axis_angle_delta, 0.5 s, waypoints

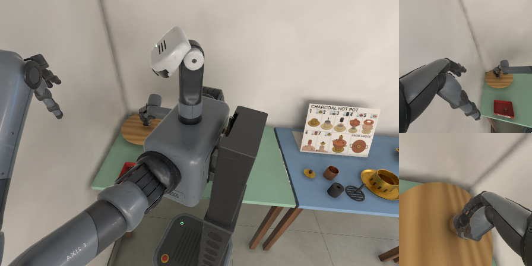R 518 -377 852, -1 -1 -100, 93 -38 -1, 40, tips 17 18 124, 26 74 125, 6 75 125, -13 40 64. L 361 150 1381, 0 -33 -94, -76 61 -21, 96, tips 17 13 122, 29 -106 123, 6 -107 125, -18 -107 121. Base. Camera -134 415 1678, 25 -69 -68, -92 -39 5

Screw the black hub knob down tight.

right position: 0.0 0.0 0.0; rotation: 0.01 0.01 1.00 62.0; gripper: 3.9; thumb: 0.0 0.1 0.0; index: 0.0 0.0 0.0; middle: 0.0 0.0 0.0; ring: 0.0 0.0 0.3
left position: 0.1 0.0 0.0; rotation: 0.70 0.69 0.18 0.1; thumb: 0.0 0.0 0.0
base: 0.0 0.0 0.0
